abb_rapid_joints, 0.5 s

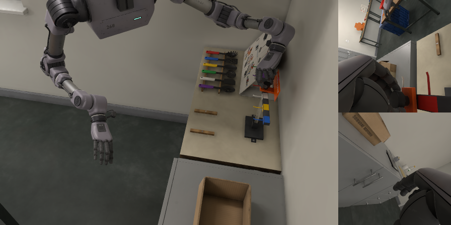R joints -30 15 125 155 42 -162, 368 -283 115, 34 -40 -85, 94 4 35, 96, tips 15 -12 123, 26 105 124, 5 106 125, -16 106 122, -40 102 103. L joints 18 53 95 90 -83 -92, 517 447 290, 45 0 -89, 2 100 1, 23, tips 15 -29 124, 22 -69 125, 5 -66 124, -11 -40 59, -27 -38 54. Torso joints 577. Base. Camera 1154 -418 1148, -60 35 -72, 51 86 -1
T_ROB_R: MoveAbsJ [-30.0,15.1,125.1,154.9,42.1,-161.8], vmax, fine, tool0;
T_ROB_R: g_MoveTo 96.0;
T_ROB_R: Set_thumb [15.0,-12.1,123.1];
T_ROB_R: Set_index [25.9,105.4,124.4];
T_ROB_R: Set_middle [5.0,106.3,125.3];
T_ROB_R: Set_ring [-16.1,106.2,121.7];
T_ROB_R: Set_little [-39.7,102.0,103.2];
T_ROB_L: MoveAbsJ [17.6,53.3,95.1,90.1,-83.3,-91.6], vmax, fine, tool0;
T_ROB_L: g_MoveTo 23.4;
T_ROB_L: Set_thumb [15.4,-28.9,123.5];
T_ROB_L: Set_index [22.4,-68.8,124.9];
T_ROB_L: Set_middle [5.0,-65.8,124.4];
T_ROB_L: Set_ring [-11.5,-40.4,59.1];
T_ROB_L: Set_little [-27.2,-37.8,53.9];
Set_torso [577.4];
Set_base [0.0,0.0,0.0];

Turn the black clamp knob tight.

T_ROB_R: MoveAbsJ [-30.0,15.1,125.1,154.9,42.1,-161.9], vmax, fine, tool0;
T_ROB_L: MoveAbsJ [24.5,49.2,87.7,91.0,-95.5,-102.8], vmax, fine, tool0;
T_ROB_L: g_MoveTo 9.3;
T_ROB_L: Set_thumb [16.2,-43.1,119.1];
T_ROB_L: Set_index [21.4,-59.3,122.6];
T_ROB_L: Set_middle [5.0,-59.1,121.8];
T_ROB_L: Set_ring [-11.6,-42.8,55.4];
T_ROB_L: Set_little [-27.2,-39.0,51.6];
Set_base [0.0,0.1,0.0];
